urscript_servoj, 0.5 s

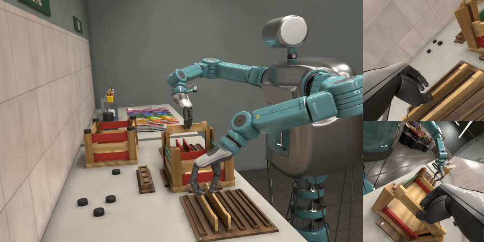R joints 114 46 -107 97 131 -56 -56, 480 -136 1026, 2 5 -100, -6 100 4, 3, tips 15 38 125, 21 57 125, 4 56 126. L joints 113 73 -122 116 46 -45 64, 520 352 932, 10 0 -99, -99 0 -10, 18, tips 15 -30 125, 21 -64 125, 4 -64 125. Torso joints 290. Base. Camera 735 1334 1338, -15 -97 -19, -98 17 -5
servoj([1.9860, 0.8032, -1.8631, 1.6936, 2.2936, -0.9860, -0.9784]) # right
rq_move(246) # right
set_thumb([0.015, 0.038, 0.125]) # right
set_index([0.021, 0.057, 0.125]) # right
set_middle([0.004, 0.056, 0.126]) # right
servoj([1.9791, 1.2776, -2.1376, 2.0256, 0.7997, -0.7939, 1.1247]) # left
rq_move(206) # left
set_thumb([0.015, -0.030, 0.125]) # left
set_index([0.021, -0.064, 0.125]) # left
set_middle([0.004, -0.064, 0.125]) # left
set_torso([0.290])
set_base([0.000, 0.000, 0.0000])

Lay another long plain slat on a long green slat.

servoj([1.8713, 0.7948, -1.9239, 1.6936, 2.2484, -0.8618, -1.0542]) # right
rq_move(255) # right
set_thumb([0.016, 0.050, 0.121]) # right
set_index([0.021, 0.051, 0.123]) # right
set_middle([0.004, 0.052, 0.124]) # right
servoj([1.8784, 1.2498, -2.1409, 1.9886, 0.6788, -0.7381, 1.2197]) # left
rq_move(227) # left
set_thumb([0.015, -0.036, 0.125]) # left
set_index([0.021, -0.060, 0.125]) # left
set_middle([0.004, -0.060, 0.125]) # left
set_torso([0.288])
